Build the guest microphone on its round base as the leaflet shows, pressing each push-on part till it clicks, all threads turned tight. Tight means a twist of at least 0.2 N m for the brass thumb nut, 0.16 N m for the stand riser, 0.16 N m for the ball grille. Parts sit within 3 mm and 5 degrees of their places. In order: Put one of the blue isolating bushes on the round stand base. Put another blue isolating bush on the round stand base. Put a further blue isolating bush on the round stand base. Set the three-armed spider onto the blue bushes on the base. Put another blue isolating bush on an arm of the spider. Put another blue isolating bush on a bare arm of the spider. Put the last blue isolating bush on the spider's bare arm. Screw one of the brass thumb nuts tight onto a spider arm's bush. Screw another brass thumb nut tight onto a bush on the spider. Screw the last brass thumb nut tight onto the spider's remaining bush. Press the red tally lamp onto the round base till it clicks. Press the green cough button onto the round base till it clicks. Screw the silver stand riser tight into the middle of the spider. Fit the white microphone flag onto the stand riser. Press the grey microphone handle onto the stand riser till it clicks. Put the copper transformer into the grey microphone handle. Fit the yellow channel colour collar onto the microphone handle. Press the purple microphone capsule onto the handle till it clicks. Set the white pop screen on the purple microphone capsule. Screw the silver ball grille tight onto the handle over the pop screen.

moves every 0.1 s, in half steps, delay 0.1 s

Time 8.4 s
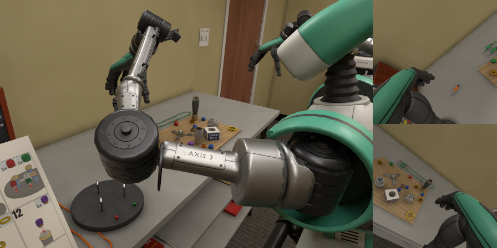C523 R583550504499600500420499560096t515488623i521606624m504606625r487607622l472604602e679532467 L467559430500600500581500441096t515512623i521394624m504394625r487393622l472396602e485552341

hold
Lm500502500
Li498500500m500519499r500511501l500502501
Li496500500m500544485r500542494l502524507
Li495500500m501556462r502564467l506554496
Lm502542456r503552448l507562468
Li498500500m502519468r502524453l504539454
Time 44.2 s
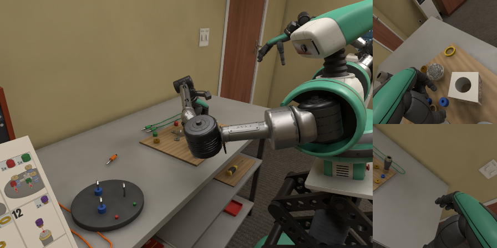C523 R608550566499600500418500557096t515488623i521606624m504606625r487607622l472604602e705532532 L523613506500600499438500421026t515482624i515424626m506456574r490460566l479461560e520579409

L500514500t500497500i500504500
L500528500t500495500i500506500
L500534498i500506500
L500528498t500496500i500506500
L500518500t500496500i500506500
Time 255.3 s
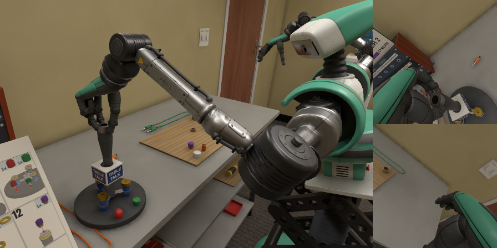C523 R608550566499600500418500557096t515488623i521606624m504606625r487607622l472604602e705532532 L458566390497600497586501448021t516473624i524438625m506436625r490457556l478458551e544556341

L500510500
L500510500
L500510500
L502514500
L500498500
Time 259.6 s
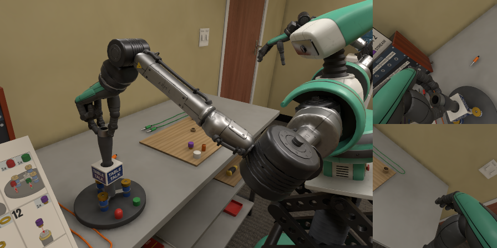C523 R608550566499600500418500557096t515488623i521606624m504606625r487607622l472604602e705532532 L458569390499600498586500448021t516473624i524438626m506436625r490457556l478458551e545556340

L502510500
L500510498
L500510500
L500510500
L500510500
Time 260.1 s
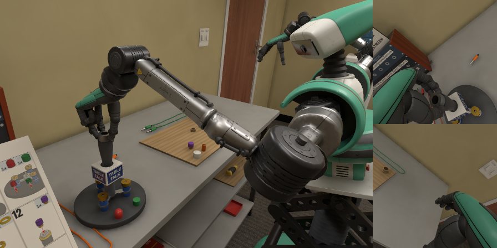C523 R608550566499600500418500557096t515488623i521606624m504606625r487607622l472604602e705532532 L458572390499600498586500448021t516473624i524438626m506436625r490457556l478458551e546555339

L502510500
L502510500
L502508500
hold
hold
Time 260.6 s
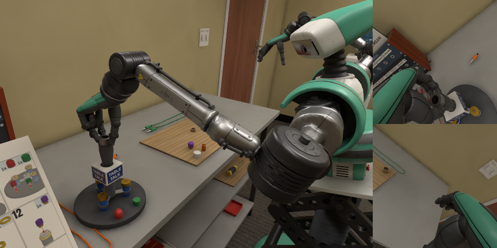C523 R608550566499600500418499557096t515488623i521606624m504606625r487607622l472604602e705532532 L459574390498600498586501448021t516473624i524438625m506436625r490457556l478458551e547555339

L500498500
hold
hold
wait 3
L500502500t502475492i498513496m500514494
L500506500t503469488i497516494m499517492
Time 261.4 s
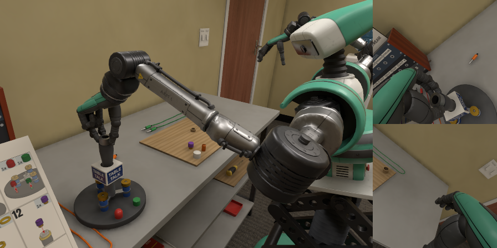C523 R608550566499600500418500557096t515488623i521606624m504606625r487607622l472604602e705532532 L459574391499600498586500448021t516473624i524438626m506436625r490457556l478458551e547555339

L500514498t503468488
L502524498t503467487i497517494m499519491
L502532498
L500538500498500496500
L500538498i497517493m500518493
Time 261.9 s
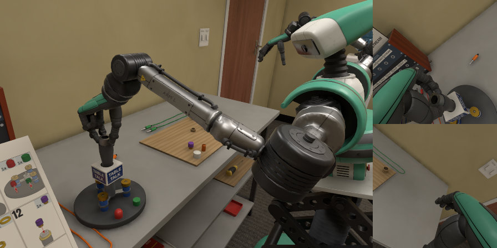C523 R609550566499600500418499557096t515488623i521606624m504606625r487607622l472604602e705532532 L459575391497600499586502448020t515472624i524439625m505436625r490457556l478458551e549554338

L500536498
L498524498
L498512498
L498504498
L498498498
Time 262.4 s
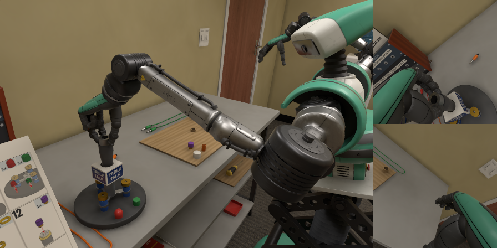C523 R609551566499600500418500557096t515488623i521606624m504606625r487607622l472604602e705533532 L459575391497600498586501449020t514472624i523439625m504436625r490457556l478458551e548555338

L500496498
hold
hold
L500500498t502483495i499509497m501509496
Lt499500500i500501500m500501500
Lt500501500i500499500m500499500
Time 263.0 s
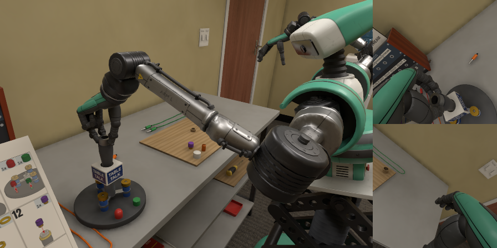C523 R608550566499600500418499557096t515488623i521606624m504606625r487607622l472604602e705533532 L458575391499600498586500448021t515473624i523439625m505436626r490457556l478458551e547555339

Lt500501500i499499500m499498500
L500498498t500501500i499498500m499497500
L500494498t500502500i500498500m500497500
L500482500t500508500i500490500m501492500r500501502l500501503
L506474508500502500500t500506500i500489499m501494499r500502506
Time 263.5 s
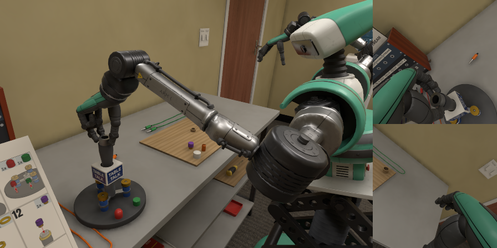C523 R608550566499600500418499557096t515488623i521606624m504606625r487607622l472604602e705532532 L458574390499600498586500448027t514476624i523435626m504432626r490457556l478458551e547555339

L528490532500508500500t500503500i500492499m501496499r500501505l501502506
L550512557500514500500i500498500r500501503l501501503
L562528570500520498500m501500500r500500502l500500502
L567536574500524498500r500500502l500500502
L567540576502528498500i501501500r500500502
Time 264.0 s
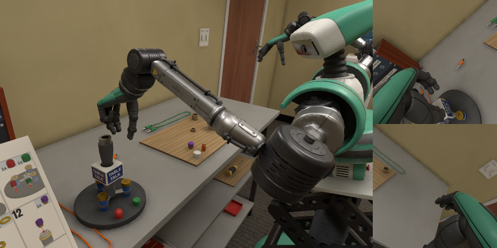C523 R608550566499600500418499557096t515488623i521606624m504606625r487607622l472604602e705532532 L469575402499600498579499439039t514480624i523426626m506427625r490459562l478460556e549554338

L565538576502530500500r500500502
L565538574502532500500r500500502l500500501
L567536576502534498500
L567536576502536498500r500501501
L565536576502536498500r500501501l501501501
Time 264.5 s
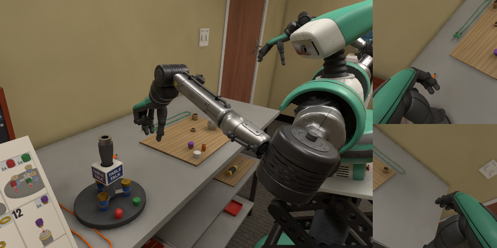C523 R608550566499600500418500557096t515488623i521606624m504606625r487607622l472604602e705532532 L486585422499600498559499419038t514480624i524427626m506427625r490459565l478460558e550554337

L565534574502536498500
L565532574500536498500
L567532576500536500500
L567532578502536500500
L567530578502534498500
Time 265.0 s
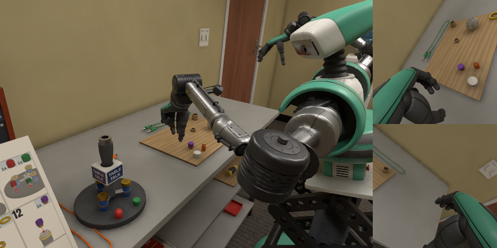C523 R608550566499600500418499557096t515488623i521606624m504606625r487607622l472604602e705532532 L503594441499600499530499405038t514480624i524427626m506427625r490460566l479461559e543558342

L567530576500532498500e455530543
L567530576500530500500
L565530576502528500500
L560534568502522498500
L550536557500518498500
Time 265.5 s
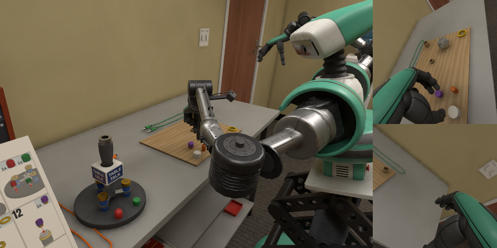C523 R608550566499600500418499557096t515488623i521606624m504606625r487607622l472604602e705533532 L521602461500600499502499400038t514480624i524427626m506427625r490460566l479461559e531566354

L530534534500510500500
L511530511
L502518500502500500500
hold
hold
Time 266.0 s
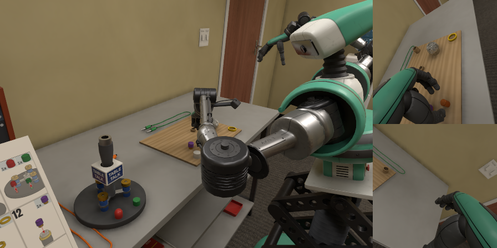C523 R608550566499600500418499557096t515488623i521606624m504606625r487607622l472604602e705533532 L526609467500600499496499400038t514480624i524427626m506427625r490460566l479461559e528571361

hold
L498514500t501495500i500506500m500505500
L496530498
L498536498i500506500m500505500
L500530498t500496500i500506500m500505500
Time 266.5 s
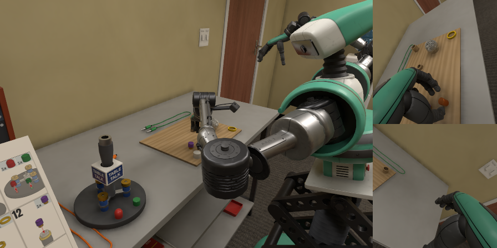C523 R608550566499600500418500557096t515488623i521606624m504606625r487607622l472604602e705533532 L525613467500600499496499400030t515476624i524432626m506431625r490460566l479461559e528572360

L500516500t500496500i500506500m500505500
Lt500496500i500506500m500505500
L502500500t500496500i500506500m500505500
Lt500496500i500506500m500505500
L500500500t500496500i499506500m500505500
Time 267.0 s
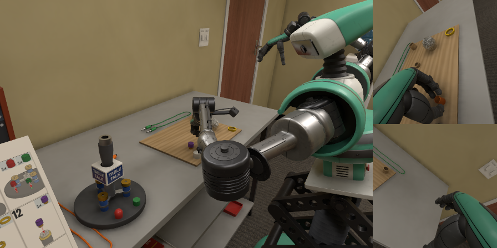C523 R608550566499600500418499557096t515488623i521606624m504606625r487607622l472604602e705533532 L526616467500600499496499400017t515471624i524440626m506439625r490460566l479461559e528573360

Lt500496500i499507500m500505500
Lt500495500i500507499m500505500
Lt499500500i500501499m500505500
Lt500495499i499504499m500501499
Lt501490497i498505498m500502498r500500497l500500498
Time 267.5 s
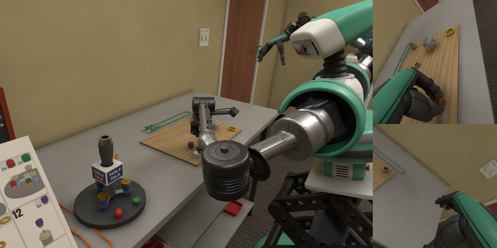C523 R608550566499600500418500557096t515488623i521606624m504606625r487607622l472604602e705533532 L526616467500600499496499400010t515470625i524446626m506444626r490460566l479461559e528573360

Lt501491497i499504498m500501498
Lr500500497l501500497
L500496500t501494498m500503498r500500497
L500482500r500500497l501499498
L496464494
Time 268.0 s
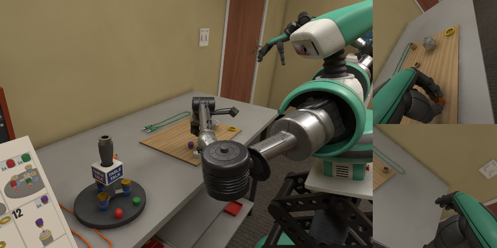C523 R608550566499600500418500557096t515488623i521606624m504606625r487607622l472604602e705533532 L525616467500600499496499400009t515468624i524446625m506443625r490460562l479461556e528573360

L476452473500492500500i499504499m500503499r500499498l500499498
L453448451500484500500
L438448432500480500500
L431450426500476500500r499499499
L429450424498472500500
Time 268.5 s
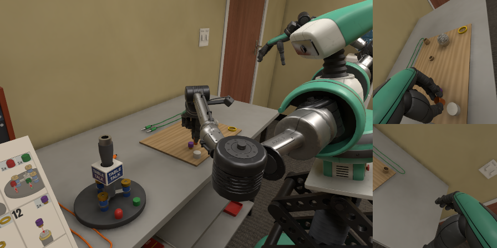C523 R608550566499600500418500557096t515488623i521606624m504606625r487607622l472604602e705533532 L515604457500600500508500400009t515468624i524446626m507443625r490459560l479460554e532567353

L429452424498470500500
L431452424500470500500
L431450424500468500500
L431450424500466500500
L433448424498466500500t502493499l500500499
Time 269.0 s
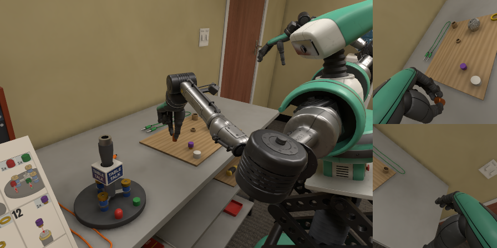C523 R608550566499600500418500557096t515488623i521606624m504606625r487607622l472604602e705533532 L497591437500600500535500406009t515468624i524446626m507443625r490459559l479460554e542558342

L433448424498466500500
L433446424500466500500
L435446424500468500500
L437446424498468500500t501492498i499505499r500499499
L437444426498470500500m499504498l500499499
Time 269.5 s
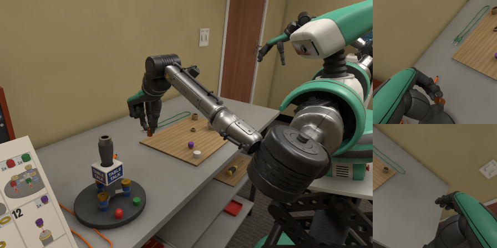C523 R608550566499600500418499557096t515488623i521606624m504606625r487607622l472604602e705533532 L480577417501600500561499421009t516468625i524445626m507443625r490459559l478460553e547555339

L437444426498472502500t502491497i498506498r500499498
L437444424500474502500l500499499
L439446424500476500500r500499498
L444454429498482500500l500500499
L450470439498488500500
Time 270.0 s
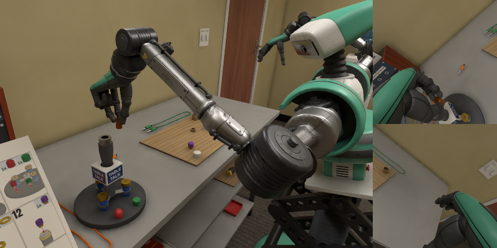C523 R608550566499600500418499557096t515488623i521606624m504606625r487607622l472604602e705533532 L464563397501600501578500438008t516467624i524446626m506444625r490457557l478458552e543556342

L470496464
L489518487
L500518498
hold
hold
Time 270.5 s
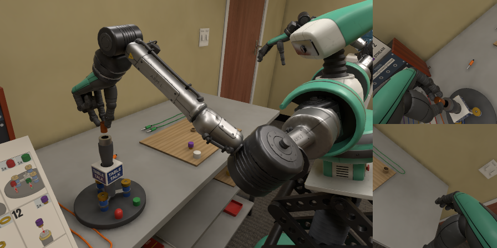C523 R608550566499600500418499557096t515488623i521606624m504606625r487607622l472604602e705533532 L458563391501600500580499441008t516467624i524445626m506444625r490457556l478459551e540557344

hold
Lt500491498m500503499
hold
L500502500
L498506500
L498510500
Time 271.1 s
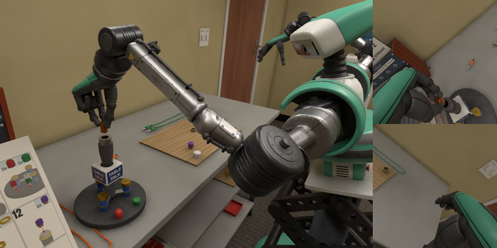C523 R608550566499600500418500557096t515488623i521606624m504606625r487607622l472604602e705533532 L458563391501600500580499441008t515467624i524446626m506443625r490457556l478459551e541557344

L498512500
L500512500
L500510500
L500510500
L500510500
